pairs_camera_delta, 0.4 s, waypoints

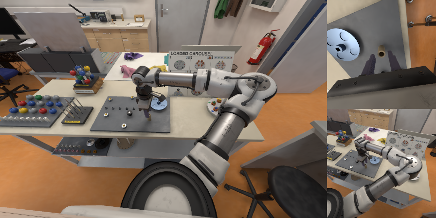R -85 19 600, 0 66 75, -11 75 -65, 36. Base. Camera 544, 0 -66 -75

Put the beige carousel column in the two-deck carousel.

position x=+0 y=+16 z=+19 | base forward=+0 left=+0 turn_left=+0.0
